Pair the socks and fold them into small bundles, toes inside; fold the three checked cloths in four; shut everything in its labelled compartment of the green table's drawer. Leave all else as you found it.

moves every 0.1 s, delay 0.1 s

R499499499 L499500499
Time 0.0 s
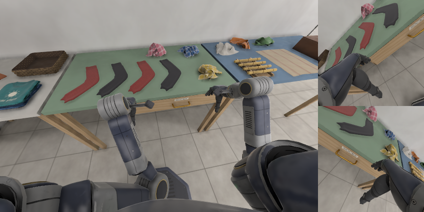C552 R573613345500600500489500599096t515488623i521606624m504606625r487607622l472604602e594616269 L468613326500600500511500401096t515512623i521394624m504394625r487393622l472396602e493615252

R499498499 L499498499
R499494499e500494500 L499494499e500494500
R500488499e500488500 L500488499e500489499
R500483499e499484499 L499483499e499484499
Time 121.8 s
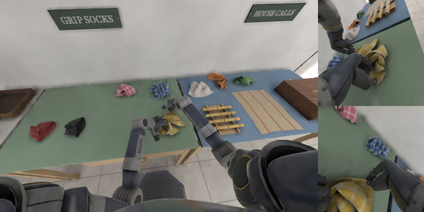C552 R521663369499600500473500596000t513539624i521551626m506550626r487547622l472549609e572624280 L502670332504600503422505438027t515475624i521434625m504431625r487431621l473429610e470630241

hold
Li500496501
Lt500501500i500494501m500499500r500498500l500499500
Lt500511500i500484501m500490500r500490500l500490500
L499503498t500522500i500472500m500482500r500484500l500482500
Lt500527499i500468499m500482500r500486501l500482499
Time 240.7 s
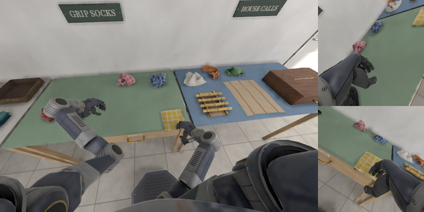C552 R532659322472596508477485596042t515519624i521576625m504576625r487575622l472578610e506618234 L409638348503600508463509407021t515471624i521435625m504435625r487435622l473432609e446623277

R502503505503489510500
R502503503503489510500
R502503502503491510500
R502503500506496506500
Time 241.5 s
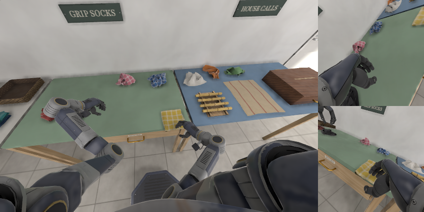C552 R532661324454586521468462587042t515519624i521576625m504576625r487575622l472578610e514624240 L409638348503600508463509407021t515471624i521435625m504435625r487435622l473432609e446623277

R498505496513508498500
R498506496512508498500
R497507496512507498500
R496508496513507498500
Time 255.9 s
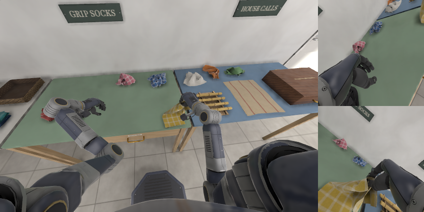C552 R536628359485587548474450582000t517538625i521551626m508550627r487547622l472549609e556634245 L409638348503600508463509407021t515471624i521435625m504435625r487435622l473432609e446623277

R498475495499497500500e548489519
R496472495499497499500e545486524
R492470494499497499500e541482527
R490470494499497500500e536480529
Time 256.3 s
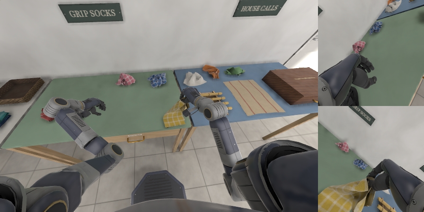C552 R534617357484588545469452582000t517538625i521551626m508549627r487547622l472549609e577629252 L409638348503600508463509407021t515471624i521435625m504435625r487435622l473432609e446623277

R489471493499497500500e531478530
R488472491499497500500e528477530
R487473490499497500500e524475530
R486475490499497499500e519475530
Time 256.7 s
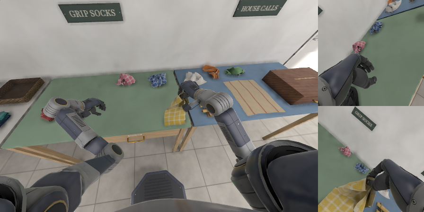C552 R529605354482589543466453582000t517538625i521551626m508549627r487547622l472549609e591619265 L409638347503600508463509407021t515471624i521435625m504435625r487435622l473432609e446623277

R486476489499497499500e515474529
R486478489499497500500e513475526
R486480488499497500500e510475525
R487481488499498499500e508476524
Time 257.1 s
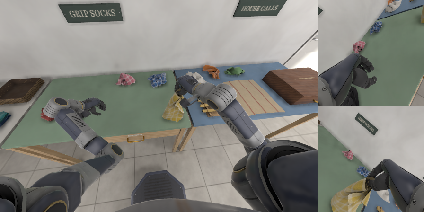C552 R523595349481589540462455581000t517538625i521551626m508549627r487547622l472549609e599609277 L409638347503600508463509407021t515471624i521435625m504435625r487435622l473432609e446623277

R488483488499498499500e505477522
R489485489499498500500e504479519
R490487489499498500500e503481517
R491488490e501483515
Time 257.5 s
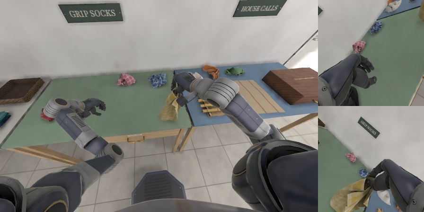C552 R518588345480590538459457580000t517538625i521551626m508549627r487547622l472549609e602599287 L409638347503600508463509407021t515471624i521435625m504435625r487435622l473432609e446623277

R492490491500499500500e500485513
R494491492500499500500e500487510
R495493493e500490508
R496495494500499499500
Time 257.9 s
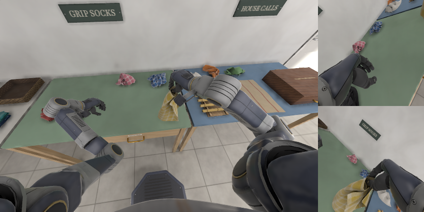C552 R514584341480590538458457580000t517538625i521551626m508549627r487547622l472549609e602592292 L409638347503600508463509407021t515471624i521435625m504435625r487435622l473432609e446623277

R497497496
R498498497500499500500
hold
hold
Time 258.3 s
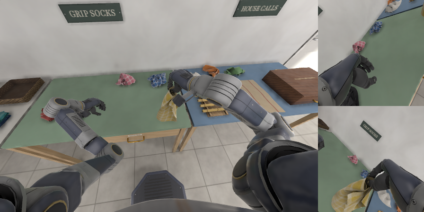C552 R513583340480591537457458579000t517538625i521551626m508549627r487547622l472549609e602589294 L409638347503600508463509407021t515471624i521435625m504435625r487435622l473432609e446623277

R501499499
hold
hold
hold
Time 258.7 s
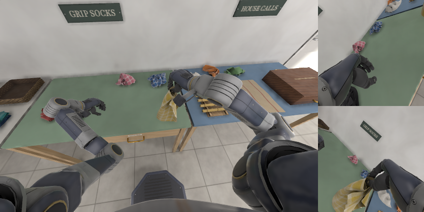C552 R513583340480591537457458579000t517538625i521551626m508549627r487547622l472549609e602590294 L409638347503600508463509407021t515471624i521435625m504435625r487435622l473432609e446623277

hold
hold
hold
L505496497499499497500t500505500i500495500m500495500r500495500l500495500
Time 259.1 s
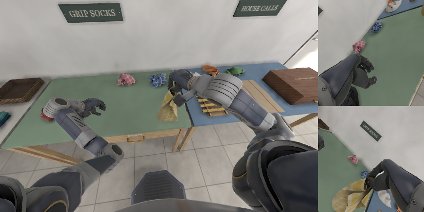C552 R513583340480591537457458579000t517538625i521551626m508549627r487547622l472549609e602590294 L409638347503600508463509407021t515471624i521435625m504435625r487435622l473432609e446623277

L511492495498499494500
L517488494497498491500
L522485492496497488500t500502500
L524484492496497487500
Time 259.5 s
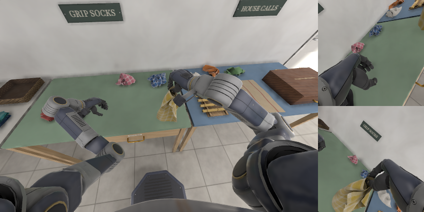C552 R513583340480591537457458579000t517538625i521551626m508549627r487547622l472549609e602590294 L415634345513599505467509406030t515476624i521430625m504430625r487430622l473428609e447623278

L525483492496498487500
L525484491495498487500
L526484491495497486500
L526485490495497486500
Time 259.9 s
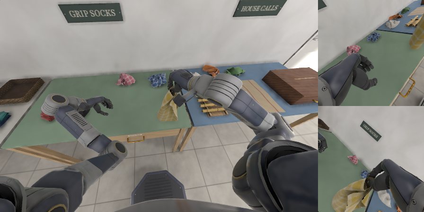C552 R513583340480591537457458579000t517538625i521551626m508549627r487547622l472549609e602590294 L427627342532595499472508404031t515476624i521430625m504430625r487430622l473428609e450622279

L526485490495497486500
L526485491495497486500e507501498
L526485491496497487500e500506491
L526486489496497487500e501508487
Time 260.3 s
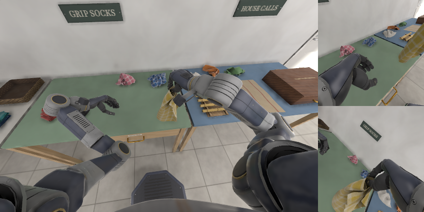C552 R513583340480591537457458579000t517538625i521551626m508549627r487547622l472549609e602589294 L439620338551586494479506402031t515476624i521430625m504430625r487430622l473428609e454621279

L527486489497496486500e503508485
L528486490498496486500e502510480
L528486490498495486500e499511476
L528486489498495486500
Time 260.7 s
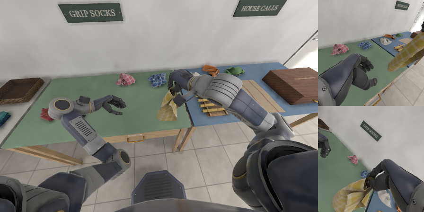C552 R513583340480591537457458579000t517538625i521551626m508549627r487547622l472549609e602590294 L452613333568573494486505401031t515476624i521430625m504430625r487430622l473428609e455626271

L528487488498495486500
L529487489498495486500
L529487489498495486500
L529487489499495486500
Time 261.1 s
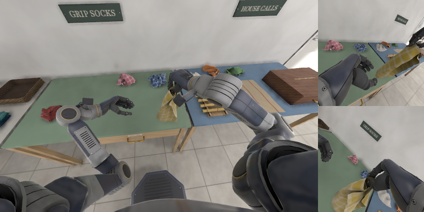C552 R513583340480591537457458579000t517538625i521551626m508549627r487547622l472549609e602590294 L465607329582557498495504400031t515476624i521430625m504430625r487430622l473428609e456630260

L529487488499495486500
L529488488498496487500
L527489489498496487500
L523491491499496489500
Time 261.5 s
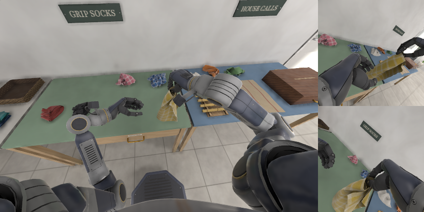C552 R513583340480591537457458579000t517538625i521551626m508549627r487547622l472549609e602590294 L479601325592540503502501400031t515476624i521430625m504430625r487430622l473428609e454633245

L517493493499497492500
L509496496
L502498498
hold
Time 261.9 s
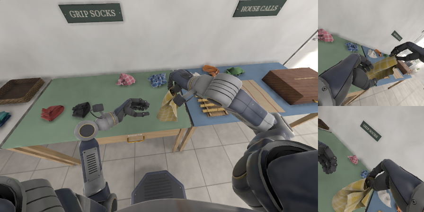C552 R513583341480591537457457579000t517538625i521551626m508549627r487547622l472549609e602590294 L485598323595531505506500400031t515476624i521430625m504430625r487430622l473428609e447634235

L499500499
hold
hold
hold
L499500499
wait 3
L503498499501498499500t500495500i500505500m500504500r500505500l500504500
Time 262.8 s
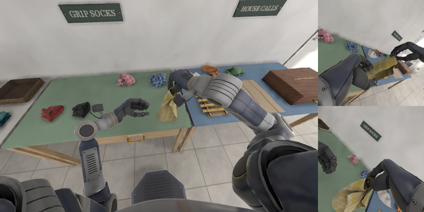C552 R513583341480591537457458579000t517538625i521551626m508549627r487547622l472549609e602590294 L485598323595531505506500400031t515476624i521430625m504430625r487430622l473428609e447634235

L508497499501497499500
L514495498500496499500t500498500i500502500m500501500l500504500
L518494498500494498500t501493498i500503499m500501499
L519494498500493498500t500499500i500501500m500502500
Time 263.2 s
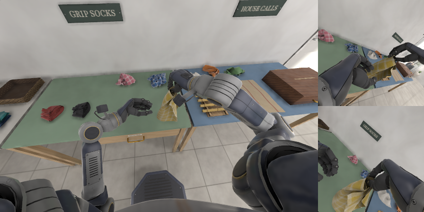C552 R513583341480591537457458579000t517538625i521551626m508549627r487547622l472549609e602590294 L489597323595530511511500401024t515472624i521434625m504433625r487435622l473432610e445634232

L519493498501493498500t500495499i500503499m500501500
L520493499501494498500t500492498i500505499m500502500
L520493499500494498500t501487496i500507498m500503499
L519493499500493498500t500505501i500498501m500501500
